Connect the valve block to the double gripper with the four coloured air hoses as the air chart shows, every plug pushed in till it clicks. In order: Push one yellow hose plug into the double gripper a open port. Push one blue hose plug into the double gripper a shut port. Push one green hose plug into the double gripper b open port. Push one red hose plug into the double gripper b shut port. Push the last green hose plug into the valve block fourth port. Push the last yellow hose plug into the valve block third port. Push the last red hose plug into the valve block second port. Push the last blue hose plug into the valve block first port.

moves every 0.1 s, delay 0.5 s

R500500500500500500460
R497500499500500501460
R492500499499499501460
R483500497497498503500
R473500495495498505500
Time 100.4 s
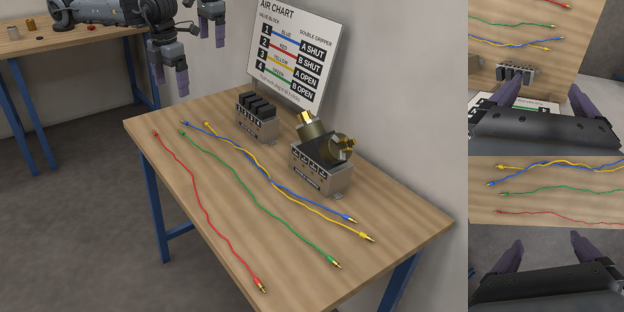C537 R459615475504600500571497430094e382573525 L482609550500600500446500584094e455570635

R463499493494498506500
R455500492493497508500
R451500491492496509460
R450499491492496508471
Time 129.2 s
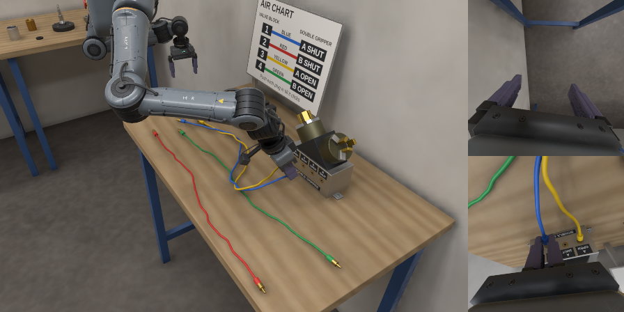C537 R541669451542588520458500591013e439604444 L443679639500600500408500461094e355640627

hold
hold
hold
hold
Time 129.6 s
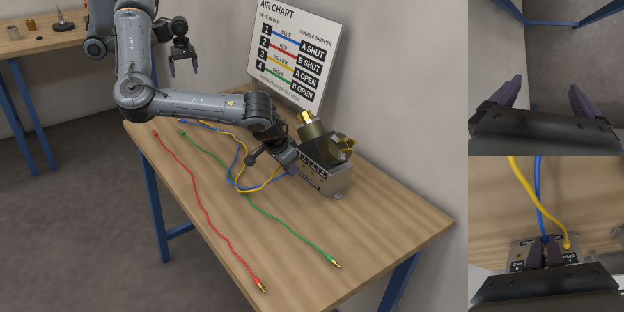C537 R544674460539589525447500585013e443605444 L443679639500600500408500461094e355640627

hold
hold
R501500501
R502500502
R504499503
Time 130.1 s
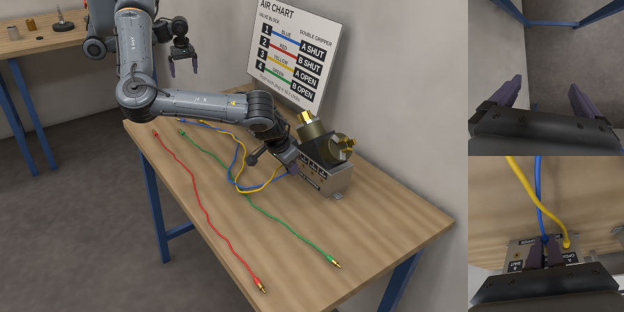C537 R544674460539588525447500585013e444605445 L443679639500600500408500461094e355640627

R505499504499501500500
R505500503
R505500503
R505499503
R505500503
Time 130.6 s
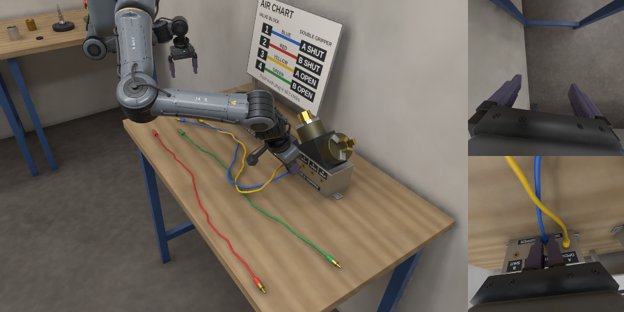C537 R545674461539588525447500585013e445605445 L443679639500600500408500461094e355640627

R507499504
R508498505501500499500
R511498506
R512498507501499498500
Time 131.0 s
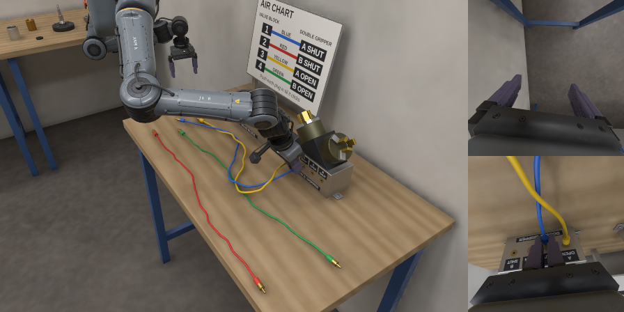C537 R547674463539589524447500585013e447605445 L443679639500600500408500461094e355640627

R514497508
R515497509502500496500
R514497508
hold
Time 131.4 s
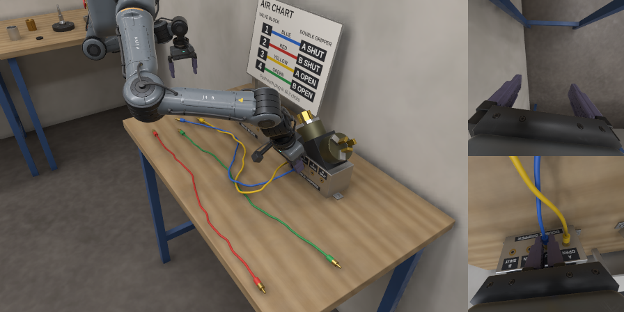C537 R549674464539589524448500585013e449604445 L443679639500600500408500461094e355640627

hold
R512497507502500497500
R508497505501500498500
R504498502
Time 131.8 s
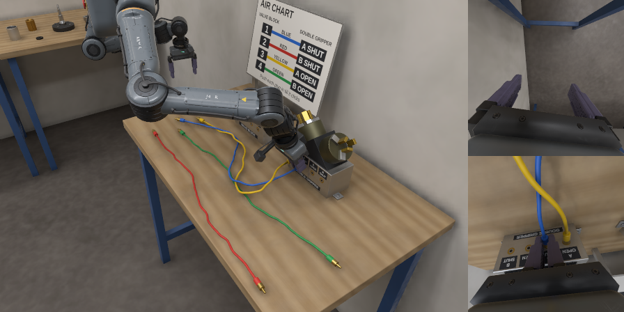C537 R550674464539589524447500585013e451604446 L442679638500600500408500461094e355640627

R501499500501500498500
R498499499500500499500
R498499499
hold
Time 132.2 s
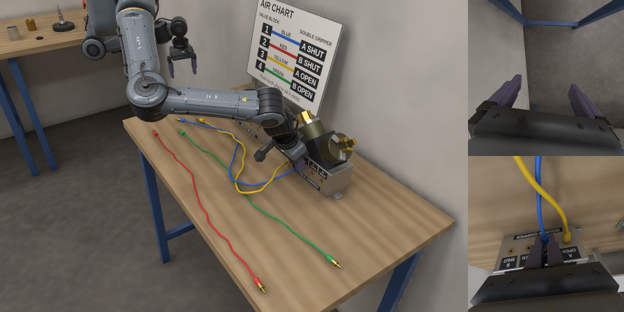C537 R550674464538589524447500585013e451604446 L442679638500600500408500461094e355640627

hold
R498499499501500500517
hold
hold
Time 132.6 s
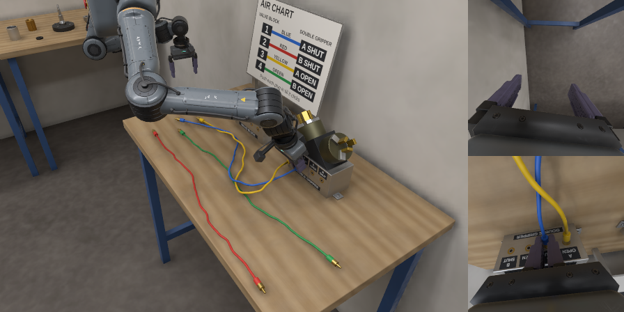C537 R550674464539589524447501585013e450604445 L443679639500600500408500461094e355640627

hold
hold
hold
hold
